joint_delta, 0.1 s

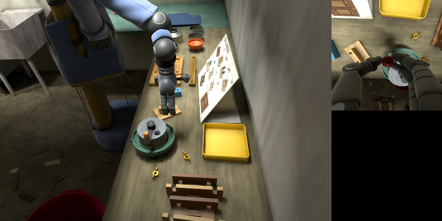R joints 4 145 -49 97 -43 49 -161, 358 -915 166, 0 0 -100, -30 -95 1, 22, tips 0 -23 176, 15 21 178, -15 22 178. Torso joints 444. Base. Camera 257 -1622 796, 8 74 -67, 98 -19 -9

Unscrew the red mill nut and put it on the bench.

R486478540514501471552485t500509497i500495498m500493498 B500500500
